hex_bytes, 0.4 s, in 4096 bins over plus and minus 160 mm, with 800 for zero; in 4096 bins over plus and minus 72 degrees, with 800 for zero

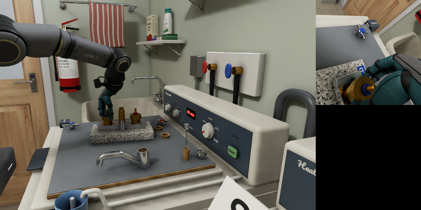R -184 240 768, 9 99 -11, -61 14 78, 35, tips 13 16 104, 21 63 105, 5 63 105. Base. Camera 335, 0 25 97, 100 0 0

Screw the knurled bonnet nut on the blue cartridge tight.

8047FD80F80F8A1C9BC0B800800800800800800800800800800800800
